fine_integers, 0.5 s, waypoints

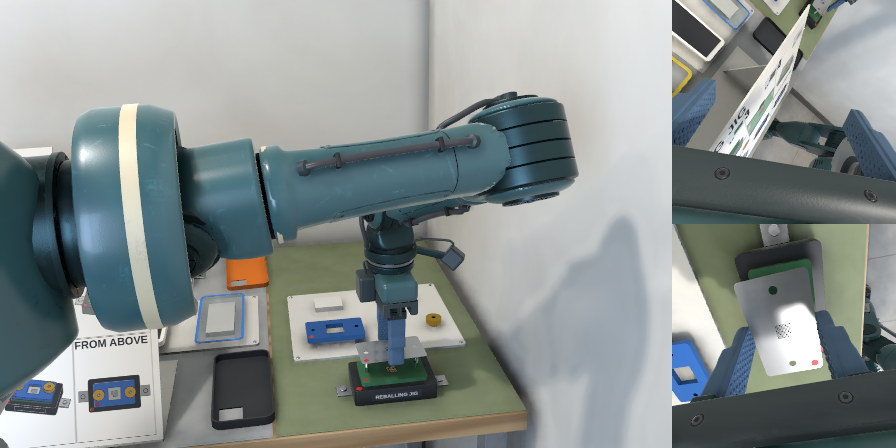R 313 -490 919, 0 1 -100, -100 3 0, 53. L 426 35 1212, -11 -73 -68, -87 -26 41, 110. Base. Camera -497 -271 1435, 91 -17 -37, -20 -98 -4
31311,-49015,91904,-21850,22495,57,5297,42560,3541,121157,19973,-12500,4147,11000,0,0,0

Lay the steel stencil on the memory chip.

30900,-49069,91322,-21318,23022,139,4321,42576,3529,121153,19977,-12500,4147,11000,-3,-1,0
